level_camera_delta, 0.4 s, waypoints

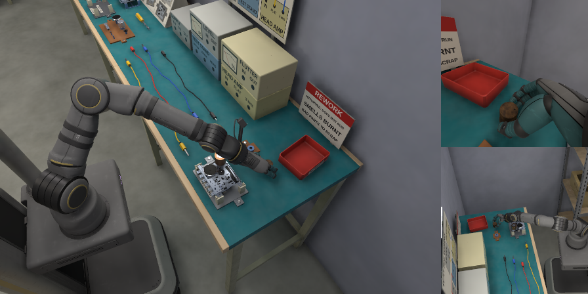R 142 731 482, 45 79 41, 68 0 -74, 35, tips 12 14 105, 18 63 105, 4 61 106. Base. Camera 757, 0 80 60, 100 0 0

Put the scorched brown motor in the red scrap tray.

R501501501500500500477t500507500i500491500m500496500
